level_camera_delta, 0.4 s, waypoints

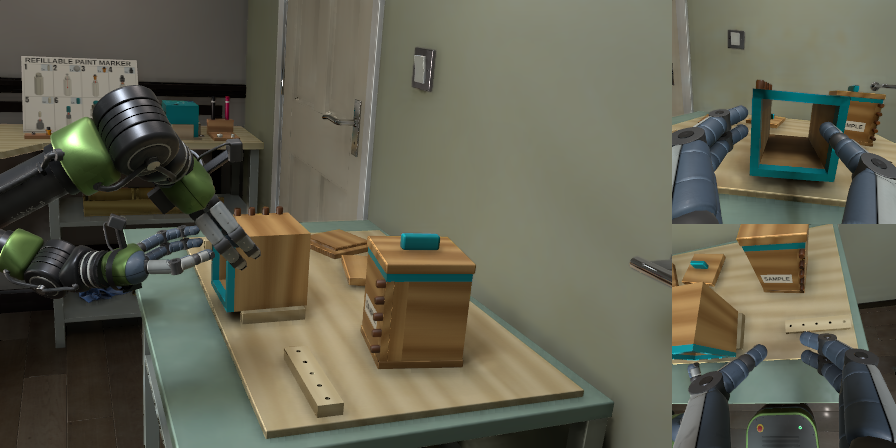R -109 303 903, 55 78 30, 36 10 -93, 36, tips 0 -27 146, 12 26 147, -12 26 147. L -202 380 1120, 91 -22 36, 37 0 -93, 79, tips 0 49 146, 12 -47 147, -12 -48 147. Base. Camera 1296, 2 28 96, 100 -6 0

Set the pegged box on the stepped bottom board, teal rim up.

R504520420499491475499t500500500i500500500m500500500 L507498482503502492501t500501500i500499500m500499500 B500500500
